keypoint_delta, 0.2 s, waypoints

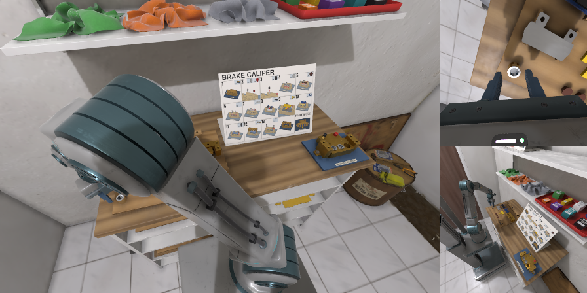R -338 551 278, 0 100 0, 72 0 69, 41. Base. Head -15 49. Camera 610, 0 75 66, 100 0 0

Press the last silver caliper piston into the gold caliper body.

R500506501 B500500500 E501500
